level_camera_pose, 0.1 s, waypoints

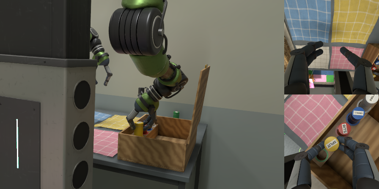R 2 293 942, -21 88 43, 89 0 45, 26, tips 0 -22 145, 12 21 146, -12 21 146. L -204 182 1295, 0 100 0, 93 0 -37, 44, tips 0 31 146, 12 -30 147, -12 -30 147. Base. Camera 1200, 1 18 98, 100 -5 0
R500573485479588543589500545026t500500500i500500500m500500500 L449546574500600500593500463044t500500500i500500500m500500500 B500500500

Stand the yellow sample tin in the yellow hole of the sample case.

R500575485478588543589500545012t500511497i500492498m500491497 L449546574500600500593500463043i500499500m500499500
